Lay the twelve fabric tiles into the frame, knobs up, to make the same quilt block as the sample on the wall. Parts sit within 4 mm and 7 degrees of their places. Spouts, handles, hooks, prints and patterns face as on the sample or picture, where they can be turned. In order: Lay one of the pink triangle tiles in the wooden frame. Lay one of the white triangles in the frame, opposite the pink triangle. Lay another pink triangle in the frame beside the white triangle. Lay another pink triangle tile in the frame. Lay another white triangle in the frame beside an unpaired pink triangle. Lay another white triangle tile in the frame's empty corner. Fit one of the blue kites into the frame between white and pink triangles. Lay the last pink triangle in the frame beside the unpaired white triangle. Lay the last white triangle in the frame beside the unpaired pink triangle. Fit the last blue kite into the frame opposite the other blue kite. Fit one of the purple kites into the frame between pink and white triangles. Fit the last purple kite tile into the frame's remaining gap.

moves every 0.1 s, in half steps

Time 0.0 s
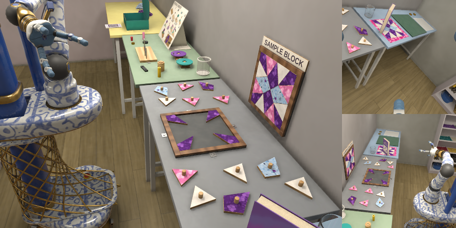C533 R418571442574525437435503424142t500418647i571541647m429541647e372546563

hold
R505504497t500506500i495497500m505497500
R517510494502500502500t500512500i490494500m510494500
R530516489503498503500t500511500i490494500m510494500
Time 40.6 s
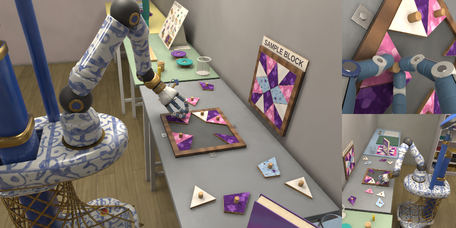C533 R518663502570571487522462410012t500484646i508504643m486509647e464549470

R500478500t500497500i503502500m498501500e487488487
R496466507t500496500i504502501m497501500
R490456517i506503502m496501500
R475460534500502500500i506504502m497501500
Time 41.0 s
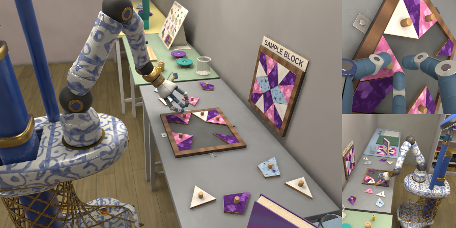C533 R516655505570570487522462410021t500480646i513507644m483510646e459545468

R463468554500504500500i506503502
R457482570502504500500i504503502
R450494577502506500500i503502501
R447498580502506500500t500499501i502501501
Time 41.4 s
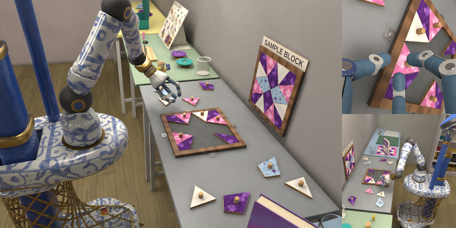C533 R506652520569570485518463409026t500479646i518510646m482510647e457545475

R447500580502506500500
R451500573502506500500
R458502565502504500500
R464506558502502500500
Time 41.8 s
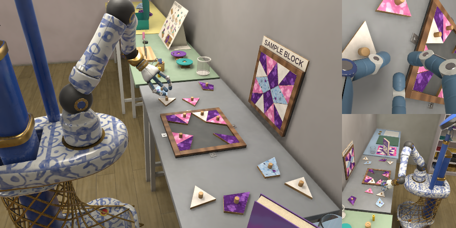C533 R496652536569570483514464408027t500478647i518511647m482510647e458551486

R468510548502502500500
R476516536e510528535
R484520526
R493520514500500500500
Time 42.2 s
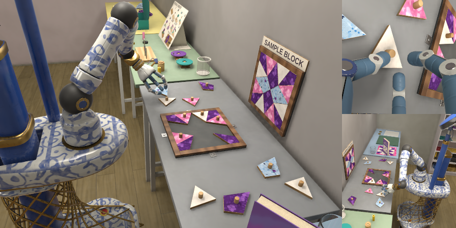C533 R491656543569570483514464408027t500478647i518511647m482510647e459557494

R497518503
R500510500
hold
hold
R500500498
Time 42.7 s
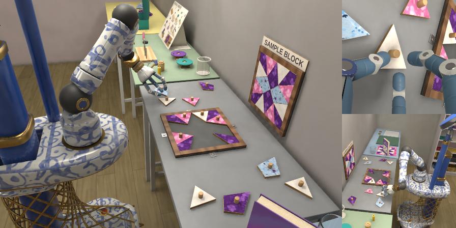C533 R491658543569570483513464408027t500478647i518511647m482510647e460558496

R501502498
R512510497
R521518495
R525522494
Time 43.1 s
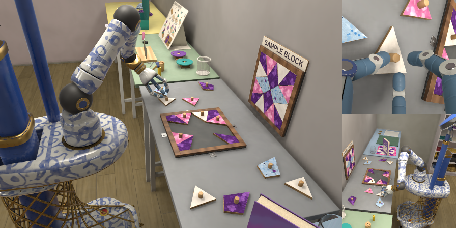C533 R494661542569570483513464408027t500478647i518511647m482510647e461559496

R525524492
R519520494
R513514495
R508506498
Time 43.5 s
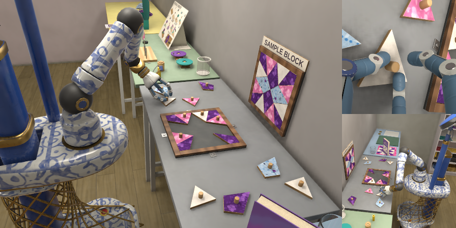C533 R498665541569570482513464408027t500478647i518511647m482510647e464562497

hold
hold
Rt500504500i498499500m502499500
Rt500506500i496498500m504498500
Rt500506500i496498500m504498500
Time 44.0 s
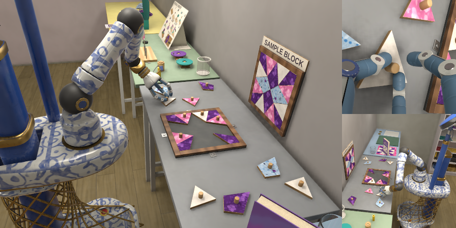C533 R498665541569570483513464408022t500482647i517510647m483510647e464562497

Rt500504500i496497500m504498500
R500500498t500503499i497498499m503498499
Rt500506497i493496496m507496496
R500498500
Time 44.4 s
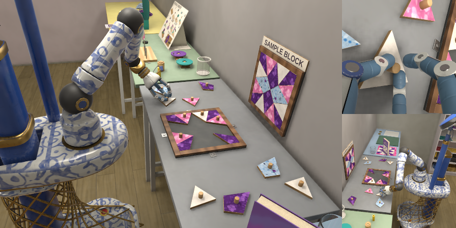C533 R498665541569570483513464408014t500486647i512507645m486509646e464562497

R500486500t500506498m506495497
R500472498m505494498
R504456489t500505498
R509448477500496500500m505493497
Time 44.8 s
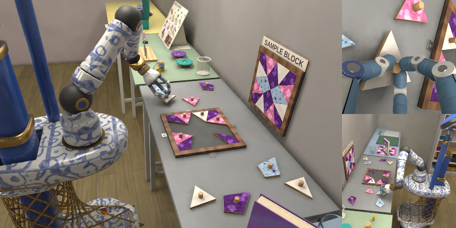C533 R498659540569570483513464408010t500487647i508505643m488510646e462558493

R518448453500486498500
R527458432500478498500
R535474430500470500500
R539488438500466500500
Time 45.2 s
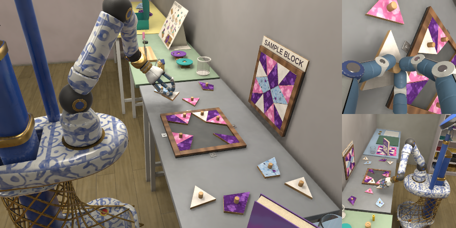C533 R504650528572570495528464411010t500486647i508504643m488509646e456546477

R541496439498464500500
R542498435498462500500
R543498430500462500500m504492497
R542498425500462500500
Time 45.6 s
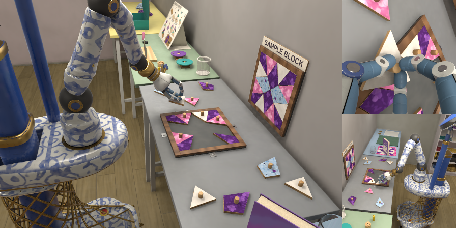C533 R513650514570570515552464423010t500486647i508505643m488509646e448539463

R541500421500462500500e487488433
R538502417500462500500
R534502416500464500500
R528500418500466500500
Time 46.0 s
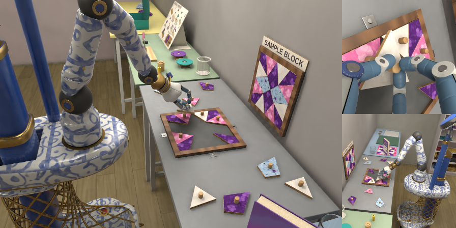C533 R521650497563570534572465440010t500486647i508505643m487508647e447538448

R524502417500464500500
R522502417500464500500
R520500417500464500500
R518498418500464498500
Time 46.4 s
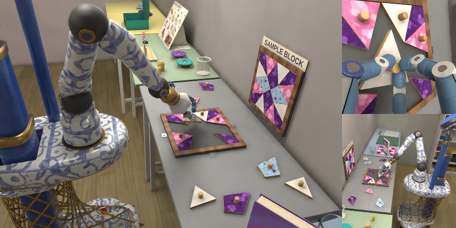C533 R524651480551571549586466461010t500486647i508505643m487508647e449547414

R519498414500466498500
R518502416500470498500
R515512425500476500500
R512522438500486502500
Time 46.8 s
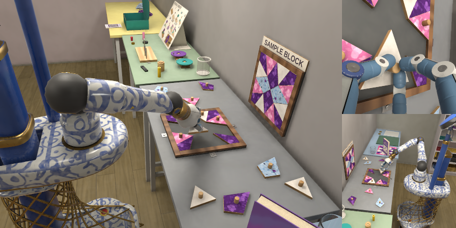C533 R528651463540570560591464482010t500486647i508505643m487508647e442577381

R510528455500494500500
R508532472500498500500
R507530484
R503524495
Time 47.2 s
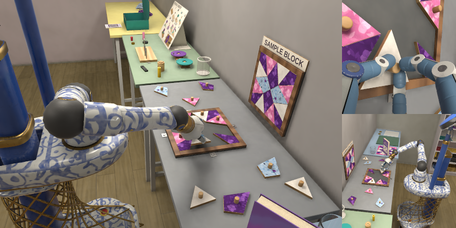C533 R530658455537570561592464484010t500486647i508505643m487508647e441587376

R500514500
hold
hold
hold
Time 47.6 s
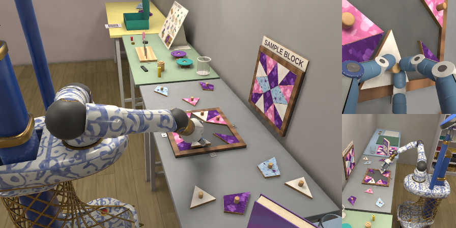C533 R530659455538570561592464484010t500486647i508505643m487508647e442587376

R500502500499502502500
R502504500499504502500
R500508500499502502500
R500512498
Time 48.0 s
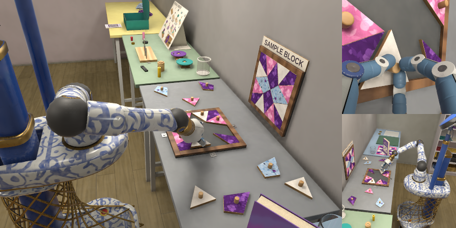C533 R530661455537571560592465483010t500486647i508505643m487508647e443586377

R500512498
R498508499
R495506497
R495504495
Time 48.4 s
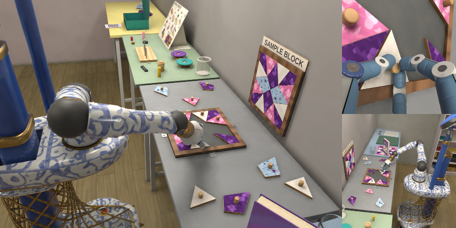C533 R529663455537571560592466483010t500486647i508505643m487508647e443587376

R497502497
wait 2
R500500500t500503499m502496498
Rt500501500m501500500
R500502500t500499500i501501500m499500500
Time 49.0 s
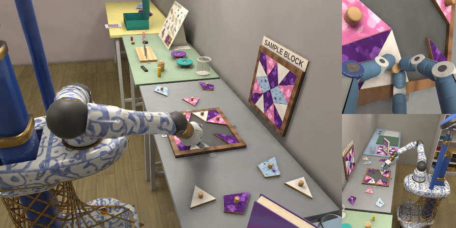C533 R529663454537571560592466483011t500485647i508505643m487509647e443587376

R500500500t500498500i502501500m498501500
R500488500t500498499i503502500e496502499
R500476498t500497500i503502501m497501500e489496498
R498462490500502500500t500495500i506503502m496501500e481492498
